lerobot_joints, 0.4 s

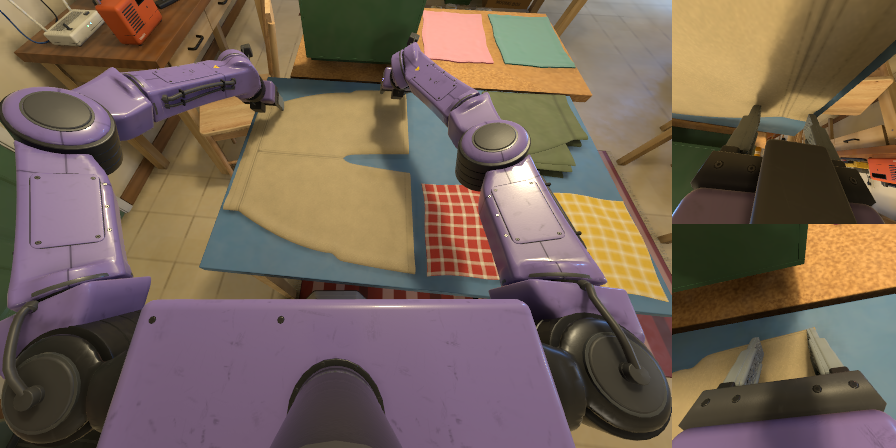R joints 89 7 68 26 73 49 23, 808 -193 800, 68 -7 -73, -10 -99 0, 62. L joints 105 26 52 64 -73 -44 -132, 734 210 801, 59 -6 -80, 10 100 0, 63. Torso joints 591. Base. Head 0 66. Camera 86 0 1288, 42 0 -91, 0 -100 0
{"right_j1.pos": 88.8, "right_j2.pos": 6.7, "right_j3.pos": 68.4, "right_j4.pos": 26.0, "right_j5.pos": 72.9, "right_j6.pos": 49.5, "right_j7.pos": 22.6, "right_grip.pos": 66, "left_j1.pos": 105.0, "left_j2.pos": 25.7, "left_j3.pos": 52.2, "left_j4.pos": 64.0, "left_j5.pos": -72.6, "left_j6.pos": -44.2, "left_j7.pos": -132.2, "left_grip.pos": 67, "t1.pos": 590.6, "forward.pos": 0.0, "left.pos": 0.0, "turn_left.pos": 0.0, "pan.pos": -0.1, "tilt.pos": 66.1}

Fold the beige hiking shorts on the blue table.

{"right_j1.pos": 87.4, "right_j2.pos": 4.4, "right_j3.pos": 69.3, "right_j4.pos": 21.6, "right_j5.pos": 74.1, "right_j6.pos": 49.7, "right_j7.pos": 19.8, "right_grip.pos": 62, "left_j1.pos": 104.4, "left_j2.pos": 24.9, "left_j3.pos": 52.3, "left_j4.pos": 62.9, "left_j5.pos": -72.1, "left_j6.pos": -44.7, "left_j7.pos": -132.4, "left_grip.pos": 60, "t1.pos": 590.1, "forward.pos": 0.0, "left.pos": 0.0, "turn_left.pos": 0.0, "pan.pos": -0.1, "tilt.pos": 66.0}
